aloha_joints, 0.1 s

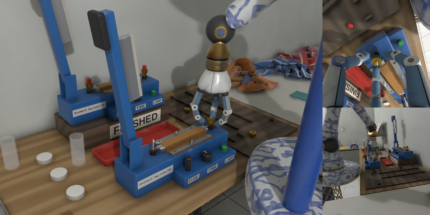R joints 11 22 69 130 -28 46 -79, 270 252 103, -1 0 -100, -91 41 1, 35, tips 0 -25 146, 23 13 146, -23 12 146. Torso joints 469. Base. Camera -540 471 528, 90 -8 -43, -8 -100 3
[0.193, 0.383, 1.207, 2.268, -0.494, 0.801, -1.373, 0.25, 0.000, -0.025, 0.146, 0.023, 0.013, 0.146, -0.023, 0.012, 0.146, 0.469, 0.000, 0.000, 0.000]

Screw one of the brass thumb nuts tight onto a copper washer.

[0.191, 0.382, 1.207, 2.267, -0.494, 0.801, -1.371, 0.25, 0.000, -0.026, 0.146, 0.023, 0.013, 0.146, -0.023, 0.012, 0.147, 0.469, 0.000, 0.000, 0.000]
